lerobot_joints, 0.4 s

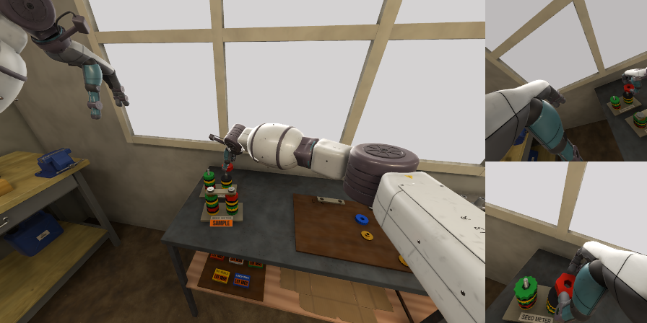R joints 102 9 -94 65 58 -56 80, 912 164 182, 2 29 -96, 99 -12 -2, 29, tips 25 24 136, 25 91 136, 9 56 79. L joints 93 63 -36 102 66 -104 34, 669 461 530, 0 0 -100, -99 -17 0, 119, tips 22 14 152, 30 -130 154, 6 -130 154. Torso joints 524. Base. Camera 172 9 662, 85 9 -52, 10 -99 0
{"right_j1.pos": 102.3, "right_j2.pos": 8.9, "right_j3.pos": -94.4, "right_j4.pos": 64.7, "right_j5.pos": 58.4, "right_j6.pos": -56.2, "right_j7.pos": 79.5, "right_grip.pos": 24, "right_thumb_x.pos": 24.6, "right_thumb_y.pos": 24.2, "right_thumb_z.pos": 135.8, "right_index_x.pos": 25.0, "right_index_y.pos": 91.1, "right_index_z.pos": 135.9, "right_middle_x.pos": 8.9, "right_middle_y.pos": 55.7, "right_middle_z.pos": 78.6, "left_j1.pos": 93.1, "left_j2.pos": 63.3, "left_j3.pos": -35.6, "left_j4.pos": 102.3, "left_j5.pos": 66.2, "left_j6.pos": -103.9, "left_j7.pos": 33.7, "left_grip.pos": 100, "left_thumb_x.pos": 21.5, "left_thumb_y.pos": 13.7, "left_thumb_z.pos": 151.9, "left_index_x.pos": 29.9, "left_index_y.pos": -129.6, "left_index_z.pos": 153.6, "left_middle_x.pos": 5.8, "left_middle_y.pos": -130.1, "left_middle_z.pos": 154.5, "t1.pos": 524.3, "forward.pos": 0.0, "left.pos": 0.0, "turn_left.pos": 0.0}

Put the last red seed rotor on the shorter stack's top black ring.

{"right_j1.pos": 101.0, "right_j2.pos": 7.1, "right_j3.pos": -96.0, "right_j4.pos": 62.1, "right_j5.pos": 57.5, "right_j6.pos": -54.3, "right_j7.pos": 80.7, "right_grip.pos": 12, "right_thumb_x.pos": 25.0, "right_thumb_y.pos": 33.8, "right_thumb_z.pos": 132.8, "right_index_x.pos": 26.0, "right_index_y.pos": 83.2, "right_index_z.pos": 132.9, "right_middle_x.pos": 8.9, "right_middle_y.pos": 55.8, "right_middle_z.pos": 78.5, "left_j1.pos": 93.3, "left_j2.pos": 63.3, "left_j3.pos": -35.5, "left_j4.pos": 102.3, "left_j5.pos": 66.2, "left_j6.pos": -104.0, "left_j7.pos": 33.7, "left_grip.pos": 100, "left_thumb_x.pos": 21.5, "left_thumb_y.pos": 13.7, "left_thumb_z.pos": 151.9, "left_index_x.pos": 29.9, "left_index_y.pos": -129.6, "left_index_z.pos": 153.6, "left_middle_x.pos": 5.8, "left_middle_y.pos": -130.1, "left_middle_z.pos": 154.5, "t1.pos": 523.4, "forward.pos": -0.1, "left.pos": 0.1, "turn_left.pos": 0.0}
